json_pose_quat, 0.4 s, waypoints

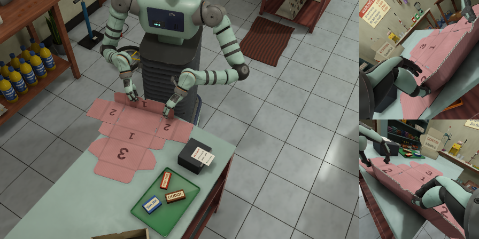R 439 -67 864, 3 41 -91, 99 8 7, 0, tips 14 33 104, 18 42 105, 4 42 104. L 485 113 859, 14 -13 -98, -93 33 -18, 41, tips 12 -12 104, 18 -66 105, 3 -65 105. Base. Camera 1463 382 2180, -58 -13 -80, -23 97 2
{"right": {"position": [0.439, -0.067, 0.864], "rotation": [0.129, -0.657, -0.723, -0.168], "gripper": 0.000, "thumb": [0.014, 0.033, 0.104], "index": [0.018, 0.042, 0.105], "middle": [0.004, 0.042, 0.104]}, "left": {"position": [0.485, 0.113, 0.859], "rotation": [0.020, -0.572, 0.815, -0.094], "gripper": 0.041, "thumb": [0.012, -0.012, 0.104], "index": [0.018, -0.066, 0.105], "middle": [0.003, -0.065, 0.105]}, "base": [0.000, 0.000, 0.000]}

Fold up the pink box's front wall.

{"right": {"position": [0.439, -0.067, 0.856], "rotation": [0.133, -0.659, -0.722, -0.164], "thumb": [0.017, 0.066, 0.084], "index": [0.016, 0.021, 0.092], "middle": [0.004, 0.031, 0.099]}, "left": {"position": [0.490, 0.110, 0.859], "rotation": [0.020, -0.572, 0.815, -0.093], "gripper": 0.040, "thumb": [0.013, -0.014, 0.105]}}
